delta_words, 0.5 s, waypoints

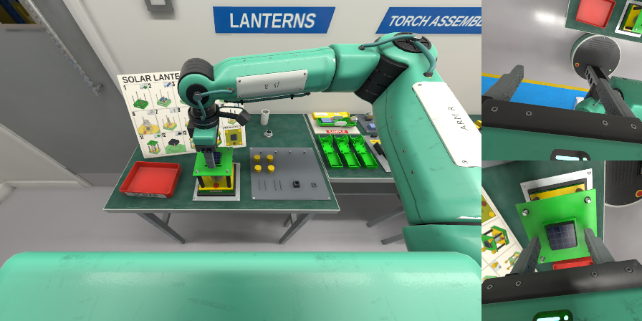R -82 362 305, -1 100 -1, 0 -1 -100, 66. L -464 -52 179, 0 100 0, 100 0 0, 110. Base. Head 0 52. Camera 514, 0 79 62, 100 0 0

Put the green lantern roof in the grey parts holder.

R down 12 tipaway 0 L right 0 tipaway 0 B500500500
